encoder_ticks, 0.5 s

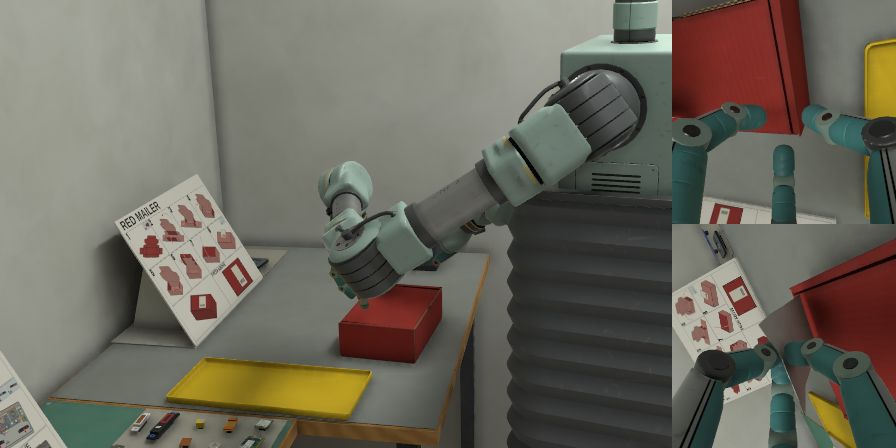R joints 5 20 -33 129 10 -98 -60, 478 -182 941, 82 -12 -56, -29 76 -58, 0, tips 0 -6 145, 5 5 145, -6 2 146. L joints 53 22 -64 95 94 -103 33, 493 22 921, 4 -30 -95, -47 84 -29, 32, tips 0 24 146, 20 -12 147, -21 -12 147. Torso joints 479. Base. Camera -215 1444 1520, 45 -85 -28, -89 -46 -5
2100,2272,1675,3520,2161,934,1361,0,0,-6,145,5,5,145,-6,2,146,2655,2294,1322,3133,3122,881,2420,32,0,24,146,20,-12,147,-21,-12,147,479,0,0,2048

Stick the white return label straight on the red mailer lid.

2129,2134,1608,3482,2102,829,1350,31,0,18,129,-20,-12,122,24,-14,119,2655,2293,1322,3133,3122,881,2420,32,0,24,146,21,-12,147,-21,-12,147,479,0,0,2048
